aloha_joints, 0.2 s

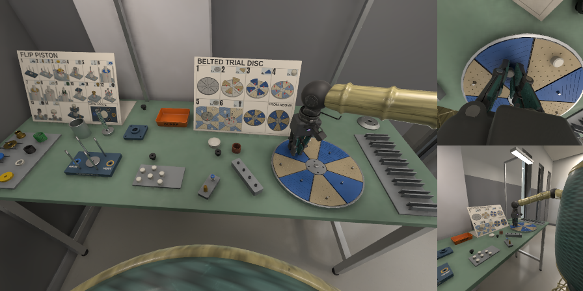R joints 104 39 69 108 -84 -75 44, 705 -110 42, 0 0 -100, 38 -92 0, 14. Torso joints 605. Base. Head 17 47. Camera 126 22 603, 66 20 -73, 29 -96 0
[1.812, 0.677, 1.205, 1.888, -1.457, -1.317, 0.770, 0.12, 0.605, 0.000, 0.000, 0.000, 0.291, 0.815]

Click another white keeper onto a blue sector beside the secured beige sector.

[1.810, 0.680, 1.211, 1.889, -1.454, -1.318, 0.768, 0.00, 0.604, 0.000, 0.000, 0.000, 0.289, 0.815]
